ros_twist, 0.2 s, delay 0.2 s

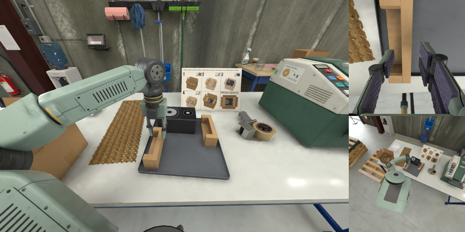R 608 -24 125, 0 0 -100, -28 -96 0, 40. Base. Head -12 35. Camera 242 -18 457, 80 -17 -57, -21 -98 0

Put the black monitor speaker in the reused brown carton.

twist: {linear: {x: 0.000, y: 0.000, z: -0.051}, angular: {x: 0.00, y: 0.00, z: 0.00}}
gripper: {position: 0.040}
cmd_vel: {linear: {x: 0.000, y: 0.000}, angular: {z: 0.00}}
head: {pan: 0.00, tilt: 0.00}
